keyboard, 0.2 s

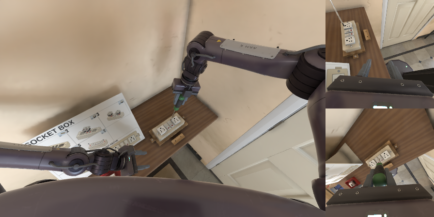R 78 544 395, -20 97 -11, 97 21 8, 29. L -79 658 155, 64 74 21, 27 4 -96, 49. Base. Head 4 57. Camera 770, 0 84 55, 100 0 0

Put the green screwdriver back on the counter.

R> a19 f6 s15 k6 e2 j11 x29
